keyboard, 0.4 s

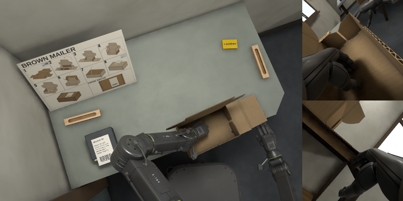R 506 1387 118, -24 70 68, -23 -72 65, 66, tips 12 0 105, 17 78 105, 3 79 105, -10 79 102, -23 80 90. L 224 1327 99, 0 100 0, -86 0 -51, 26, tips 12 -20 104, 18 -58 105, 3 -59 105, -11 -60 103, -23 -62 92. Base. Camera 2092, 1 98 19, 100 -1 0

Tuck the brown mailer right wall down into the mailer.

R> d2 r39 w1 q2
